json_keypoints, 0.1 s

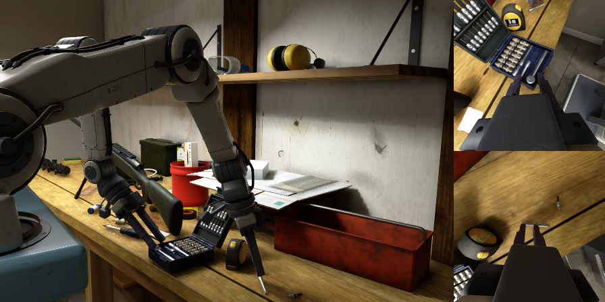R 806 -21 38, 23 -15 -96, -49 -87 2, 16. L 677 235 48, 38 -57 -73, -83 -56 0, 35. Camera 260 -639 426, 59 80 -15, 81 -59 1
{"right": {"points": [778.1, -3.0, 153.3, 815.1, -5.6, 37.8, 797.4, -36.7, 38.3]}, "left": {"points": [631.2, 303.7, 135.5, 654.4, 219.8, 48.4, 700.2, 250.4, 48.5]}}

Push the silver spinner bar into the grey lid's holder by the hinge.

{"right": {"points": [803.2, -12.6, 168.1, 824.1, -2.3, 46.6, 793.6, -53.7, 51.8]}, "left": {"points": [631.4, 303.5, 134.6, 654.4, 219.8, 47.3, 700.2, 250.4, 47.4]}}
